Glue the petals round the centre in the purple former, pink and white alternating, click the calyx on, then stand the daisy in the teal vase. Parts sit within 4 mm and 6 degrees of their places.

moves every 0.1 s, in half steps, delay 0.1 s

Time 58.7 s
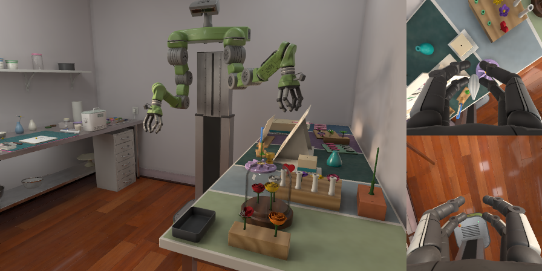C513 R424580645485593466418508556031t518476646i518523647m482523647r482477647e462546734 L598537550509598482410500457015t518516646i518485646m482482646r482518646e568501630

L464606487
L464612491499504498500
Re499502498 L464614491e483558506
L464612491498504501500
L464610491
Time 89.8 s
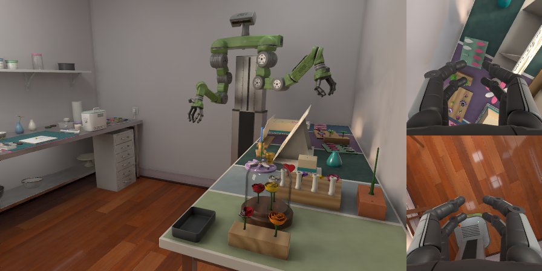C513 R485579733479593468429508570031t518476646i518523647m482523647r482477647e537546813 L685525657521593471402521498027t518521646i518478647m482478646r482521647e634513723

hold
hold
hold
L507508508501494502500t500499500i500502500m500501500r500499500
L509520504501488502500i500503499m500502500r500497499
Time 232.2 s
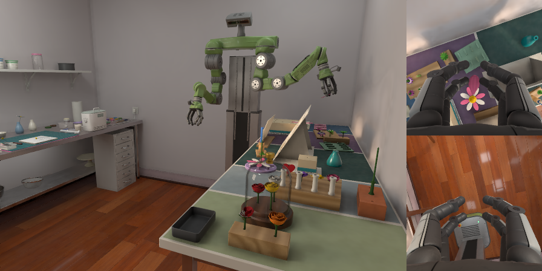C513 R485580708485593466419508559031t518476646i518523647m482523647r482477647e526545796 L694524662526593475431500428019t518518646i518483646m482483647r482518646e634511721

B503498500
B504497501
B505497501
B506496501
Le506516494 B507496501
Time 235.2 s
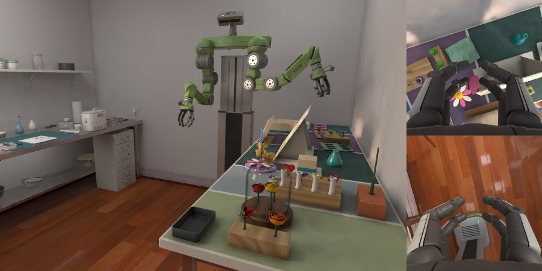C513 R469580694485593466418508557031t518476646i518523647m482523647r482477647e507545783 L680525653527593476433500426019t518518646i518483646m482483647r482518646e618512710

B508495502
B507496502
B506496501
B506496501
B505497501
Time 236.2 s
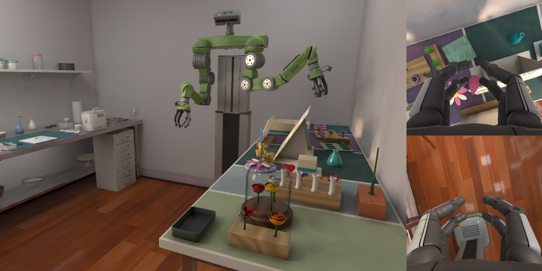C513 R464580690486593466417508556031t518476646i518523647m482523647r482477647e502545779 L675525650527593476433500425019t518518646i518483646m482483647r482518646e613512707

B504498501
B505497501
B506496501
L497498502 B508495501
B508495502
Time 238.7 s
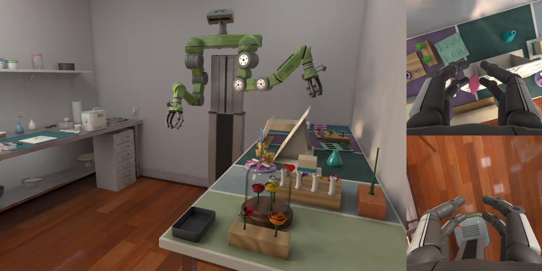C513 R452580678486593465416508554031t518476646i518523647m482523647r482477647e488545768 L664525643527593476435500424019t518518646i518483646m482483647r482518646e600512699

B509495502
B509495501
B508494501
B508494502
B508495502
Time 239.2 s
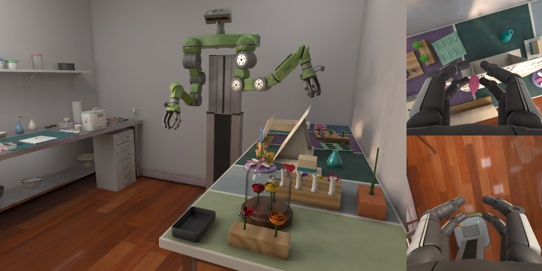C513 R449580674486593465416508554031t518476646i518523647m482523647r482477647e484545765 L660525640528593477435500424019t518518646i518483646m482483647r482518646e596512696

B508496502
B507496501
B506496501
B504497501
B503498501
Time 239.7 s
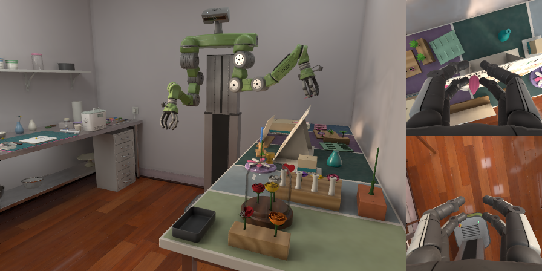C513 R445580671487593465416508553031t518476646i518523647m482523647r482477647e480545761 L657525638528593477436500423019t518518646i518483646m482483647r482518646e593512693

B502499500
hold
B501500500
B502499501
B503498501
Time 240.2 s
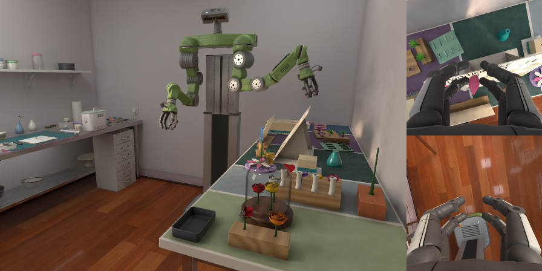C513 R444580670487593465416508553031t518476646i518523647m482523647r482477647e479545761 L656525638528593477436500423019t518518646i518483646m482483647r482518646e592512693

B505497501
B506496501
B507496501
B507495501
B508495502
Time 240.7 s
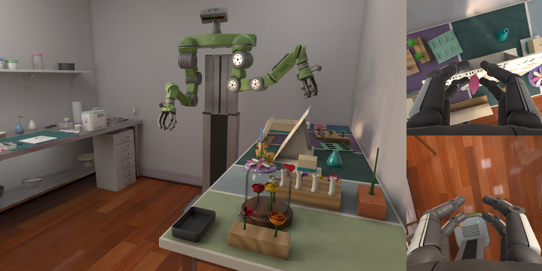C513 R442580668487593465415508553031t518476646i518523647m482523647r482477647e476545759 L654525636528593477436500423019t518518646i518483646m482483647r482518646e590512691

B509495502
B509495502
B508494502
B508495502
B508495501
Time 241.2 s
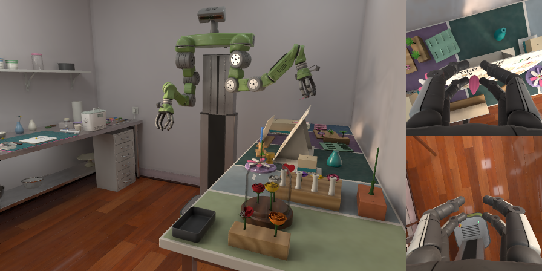C513 R439580664487593465415508552031t518476646i518523647m482523647r482477647e472545755 L651525634528593477437500422019t518518646i518483646m482483647r482518646e586512688

B508496501
B507496501
B505497501
B504497501
hold
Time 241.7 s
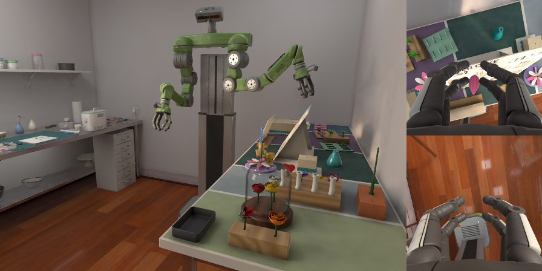C513 R435580661487593465415508552031t518476646i518523647m482523647r482477647e469545752 L648525632528593477437500422019t518518646i518483646m482483647r482518646e583512686

B501499500
B503498501
B509495502
B517490504
B526484505
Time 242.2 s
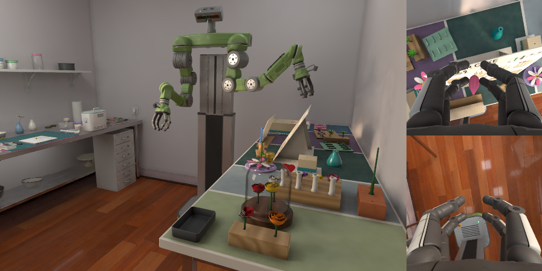C513 R434579660487593465415508551031t518476646i518523647m482523647r482477647e466545750 L647525632528593477438500422019t518518646i518483646m482483647r482518646e581512684

B535478507
B542474508
B548471509
B553468510
B556467512
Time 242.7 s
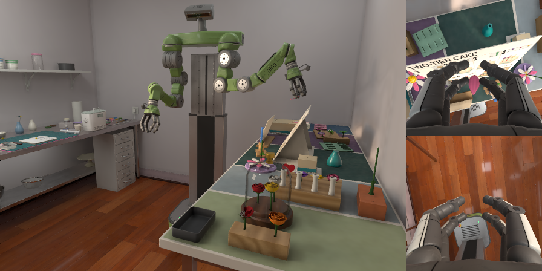C513 R418580643488593464413508549031t518476646i518523647m482523647r482477647e448545734 L631524620529593478440500420019t518518646i518483646m482483647r482518646e564512672

B557466512
B557465512
B556466511
B553468510
B549471509
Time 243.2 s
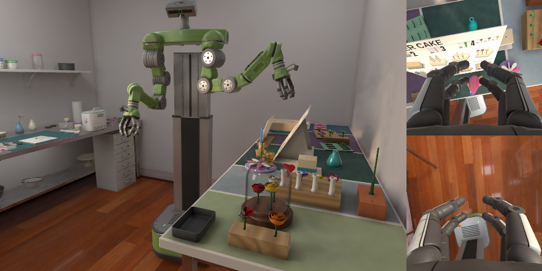C513 R395580615490593464411508545031t518476646i518523647m482523647r482477647e421545708 L609525602530593480443500418019t518518646i518483646m482483647r482518646e540512651

B543474509
B536478508
B528483506
B519488504
B510494502
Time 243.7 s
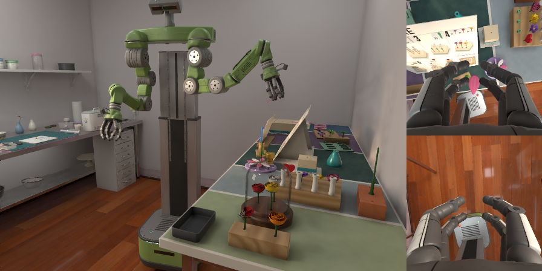C513 R378580595491593464410508543031t518476646i518523647m482523647r482477647e402545690 L592524588531593481446500416019t518518646i518483646m482483647r482518646e523512636

hold
hold
hold
hold
hold
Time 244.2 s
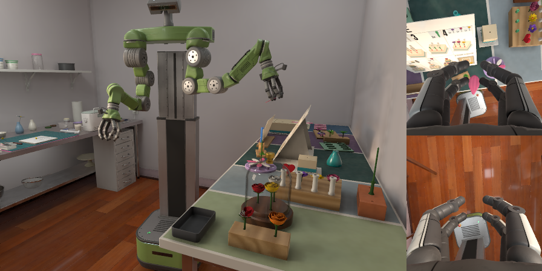C513 R378579594491593464410508542031t518476646i518523647m482523647r482477647e400545687 L592525588530593480446500416019t518518646i518483646m482483647r482518646e521512634

hold
hold
hold
hold
L500498496496498498500
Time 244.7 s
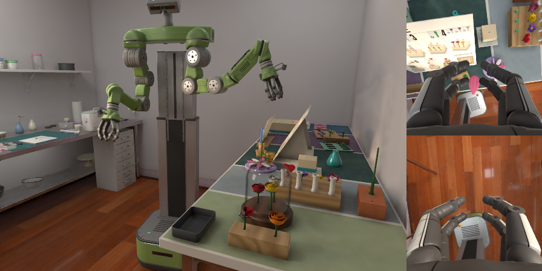C513 R377580593491593464410508542031t518476646i518523647m482523647r482477647e400545687 L591525587530593481446500416019t518518646i518483646m482483647r482518646e521512634

L496498481495496496500
L495498461496492500500
L494500440496488505500
L495508426497486511500
L495522419499484517500
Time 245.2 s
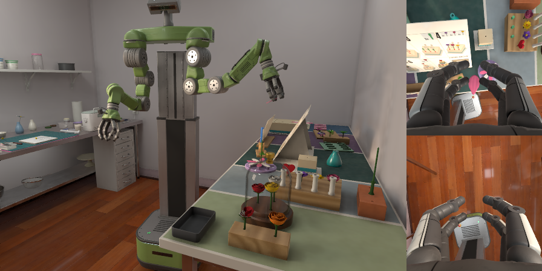C513 R377580593491593464410508542031t518476646i518523647m482523647r482477647e400545687 L591525579531593479451497413019t518518646i518483646m482483647r482518646e522512630

L498542427504486521500
L499564440507488524500
L500586461508492521500e520490471
Re500500500 L500602477509496518500
L499612487508498514500
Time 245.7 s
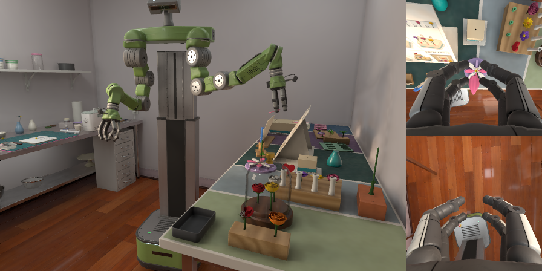C513 R377580593491593464410508542031t518476646i518523647m482523647r482477647e400544687 L591539561515598487463493407019t518518646i518483646m482483647r482518646e529505618

L500618488508498514500
L499618487508498514500
L499620487508496514500
L500616488507496512500
L501610490507498512500
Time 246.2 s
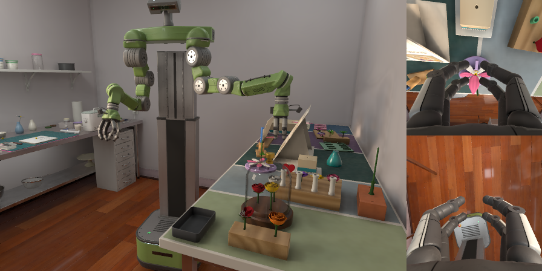C513 R377580593491593464410508542031t518476646i518523647m482523647r482477647e400545687 L590571556500600497466497406019t518518646i518483646m482483647r482518646e535512612

L499594491506500510500
L499574494504500507500
L499552498502498503500
L498530501501498502500
L498512501
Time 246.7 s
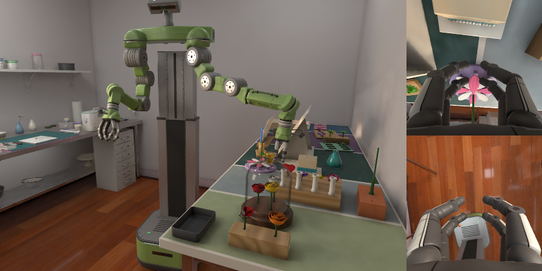C513 R377580593491593464410508542031t518476646i518523647m482523647r482477647e400545687 L591594553491600503468500405019t518518646i518483646m482483647r482518646e542513605

hold
hold
hold
hold
L494502506
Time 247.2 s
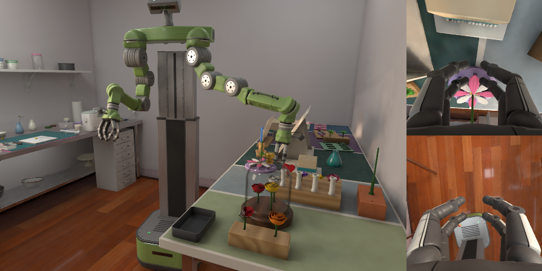C513 R377580593491593464410508542031t518476646i518523647m482523647r482477647e400545687 L590596553491600503468500405019t518518646i518483646m482483647r482518646e543513604

L488506507
L484514508
L485518509
L488514507
L493508504
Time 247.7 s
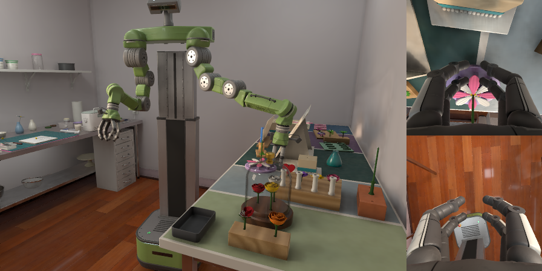C513 R377580593491593464410508542031t518476646i518523647m482523647r482477647e400545687 L588599555491600503468500405019t518518646i518483646m482483647r482518646e541516605

hold
hold
Li500499501m500500499r500499500
Lt500502500i500497501m500498500r500502500
Lt500503500i500495500m500496500r500503500
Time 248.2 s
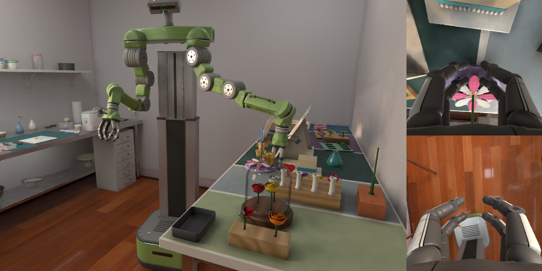C513 R377580593491593464410508542031t518476646i518523647m482523647r482477647e400545687 L587600555491600503468500405020t518518646i518483646m482482646r482518646e540517606

Lt500503500i500496500r500503500
hold
hold
hold
L499492503
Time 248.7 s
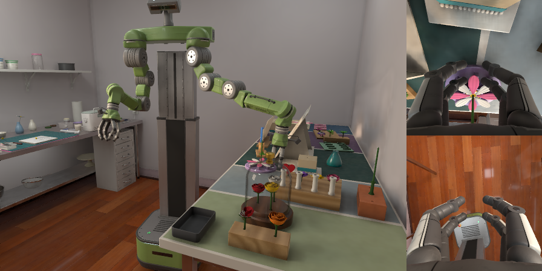C513 R377580593491593464410508542031t518476646i518523647m482523647r482477647e400545687 L587600555491600503468500405027t518521646i518479646m482479646r482521646e540517606

L499484503
L499466503
L499448503
L500424500500502500500e496488505
L499410503
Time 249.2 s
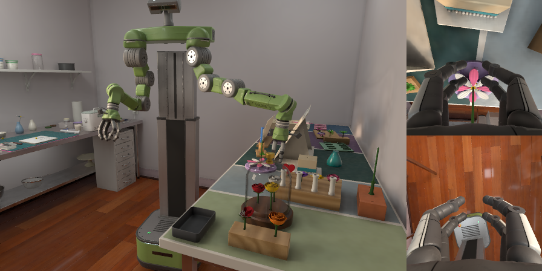C513 R377580593491593464410508542031t518476646i518523647m482523647r482477647e400545687 L587592555491600503468500405027t518522646i518479646m482479647r482522646e539515606

L499398503
L498394501
L498408501e502458496
L498426501e503474498
L499450503e504484495
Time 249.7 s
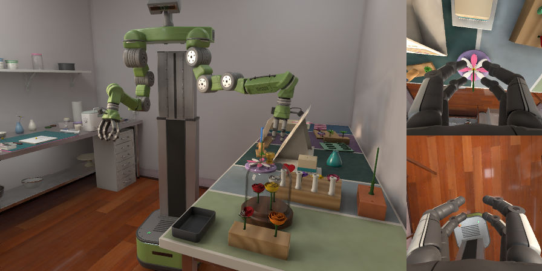C513 R377580593491593464410508542031t518476646i518523647m482523647r482477647e400545687 L588567554492600503468500405027t518522646i518479646m482479647r482522646e538506607

L499468503e502488496
hold
hold
L498498504
hold
hold
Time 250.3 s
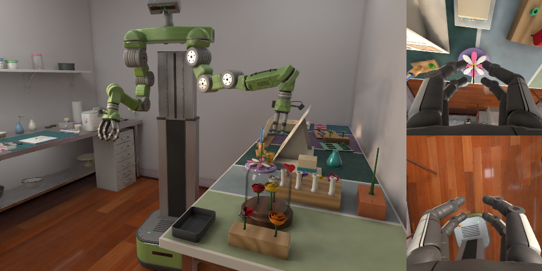C513 R377580593491593464410508542031t518476646i518523647m482523647r482477647e400545687 L588561554491600503468500405027t518522646i518479646m482479647r482522646e539504607

B503498502
B507496507
B513493512
B518490517
B523486522
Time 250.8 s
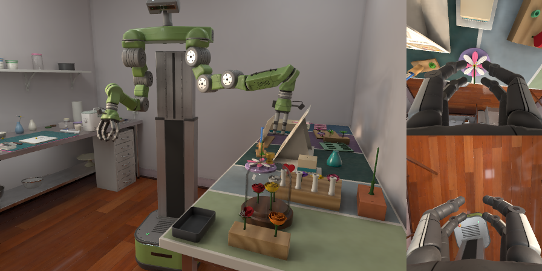C513 R377579589492593463409508540031t518476646i518523647m482523647r482477647e398545684 L588561555491600502470500405027t518522646i518479646m482479647r482522646e538504606

B528484527
B533482531
L497498499 B538480535
B542477539
B545475542
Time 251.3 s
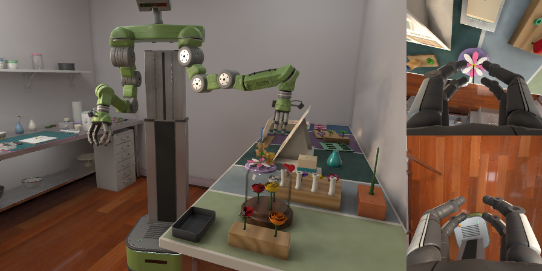C513 R375580566496593463405508529031t518476646i518523647m482523647r482477647e386545664 L588561557491600501481500402027t518522646i518479646m482479647r482522646e533504602

B549474546
B552472549
B555471551
B558469554
B560469556
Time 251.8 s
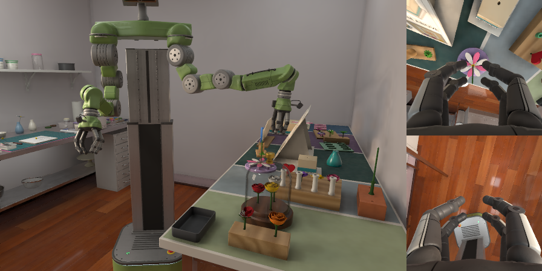C513 R377580529503593463401508512031t518476646i518523647m482523647r482477647e371545630 L589561559491600500499500400027t518522646i518479646m482479647r482522646e526504594

B562468557
B563467558
B563467559
B563467559
B563468558
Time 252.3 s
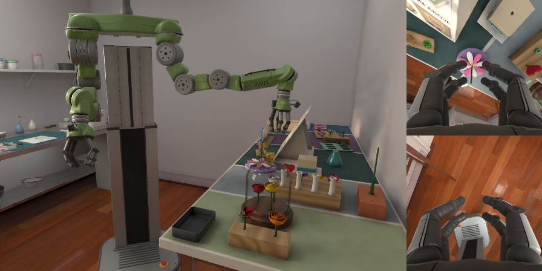C513 R389580487511593464401508490031t518476646i518523647m482523647r482477647e361545584 L589561562491600498521500402027t518522646i518479646m482479647r482522646e521504583

B562468558
B560468556
B559469554
B557470553
B554471551
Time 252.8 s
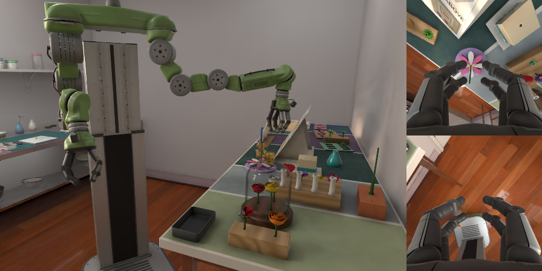C513 R409580449518593468405508469031t518476646i518523647m482523647r482477647e361545537 L589561565492600496541500409027t518522646i518479646m482479647r482522646e517504571

B551473548
B548475544
B544476541
B540478538
B535480534
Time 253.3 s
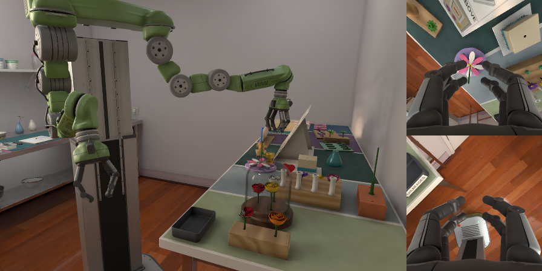C513 R431580422524593471412508453031t518476646i518523647m482523647r482477647e369545500 L588561567492600495556500417027t518522646i518479646m482479647r482522646e516504561

B531483529
B526485524
B521488520
B516491515
B511494510
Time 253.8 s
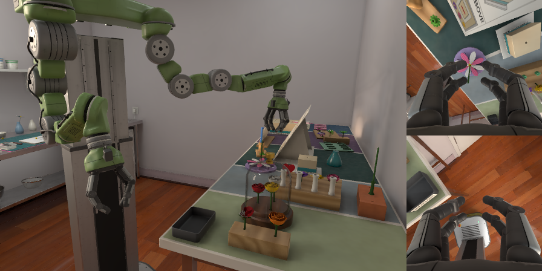C513 R445580409526593474417508445031t518476646i518523647m482523647r482477647e376545479 L587561569493600494564500423027t518522646i518479646m482479647r482522646e517504555

B505497505
hold
hold
hold
hold
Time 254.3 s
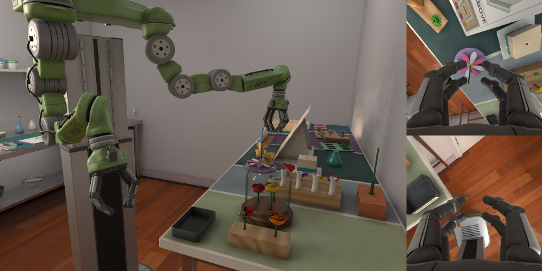C513 R447580408527593474418508444031t518476646i518523647m482523647r482477647e378545475 L587561570493600494565500424027t518522646i518479646m482479647r482522646e517504554

hold
L498502504502498496500t500501500i500498500m500499500r500501500
L498510515506496494500
L496520533510492489500t500501500i500499500m500499500r500501500
L496530544514488485500m500499500
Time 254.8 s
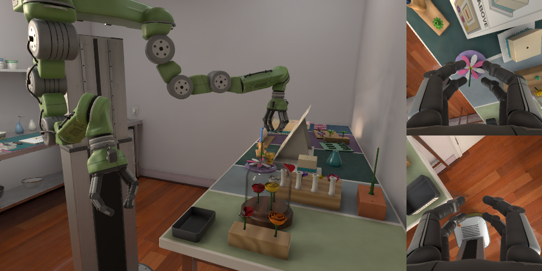C513 R447580407527593474418508444031t518476646i518523647m482523647r482477647e378545475 L587563571496600497567500425029t518522646i518477646m482478647r482522646e516506554

L498544559522482478500
L499554571528478473500
L499562575532478471500
L500564577535478472500
L500564577536476474500
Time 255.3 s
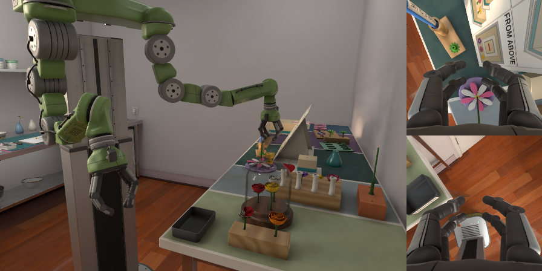C513 R447580408527593474418508444031t518476646i518523647m482523647r482477647e378545475 L588577590515597520579500439030t518523646i518477646m482477647r482523646e506521554

L501560574534478475500
L501552563530482480500
L499540549526486484500
L498526532519490489500
L499516517512494493500
